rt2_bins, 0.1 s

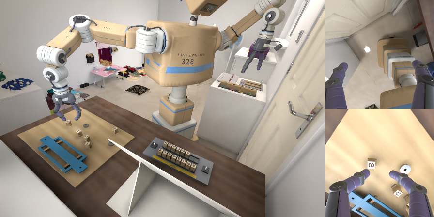R -47 -655 801, 0 1 -100, 39 92 1, 38, tips 0 -28 146, 0 27 146. L 308 200 1090, 0 0 -100, 0 -100 0, 126, tips 0 75 146, 0 -74 147. Base. Camera 693 -632 1292, -68 50 -54, 54 84 10

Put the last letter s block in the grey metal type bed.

0 124 126 127 128 127 126 177 128 128 128 128 128 128 128 128 128 128 128 128 0 128 128 128 128 128 128 128 128 128
